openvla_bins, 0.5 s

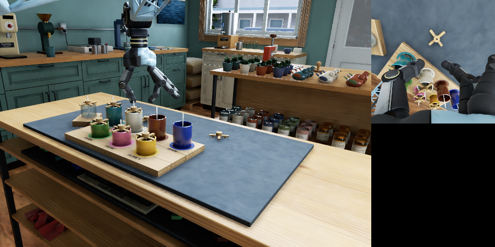R -157 -95 1022, 1 95 31, 100 -3 9, 41, tips 0 -33 176, 30 125 157, 0 31 178, -30 122 159. Camera 365, 3 -95 -32

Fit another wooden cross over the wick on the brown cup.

131 154 170 128 137 131 69 128 128 128 128 128 128 128 128 128 128 128 128
